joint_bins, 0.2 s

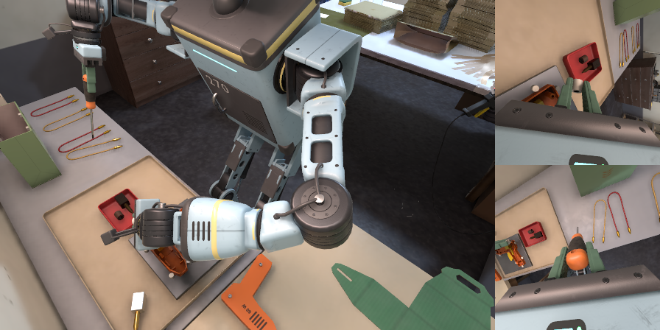R joints 125 78 -81 138 -90 88 -110, 391 -304 269, 34 7 -94, -13 -98 -12, 32. L joints 102 42 -98 97 -63 38 2, 509 70 84, 2 -74 -68, -54 -58 61, 19. Torso joints 424. Base. Camera 606 555 712, -50 -49 -71, -70 71 1

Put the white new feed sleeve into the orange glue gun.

128 128 128 128 128 128 128 2 113 143 147 129 132 141 52 32 128 128 128 128
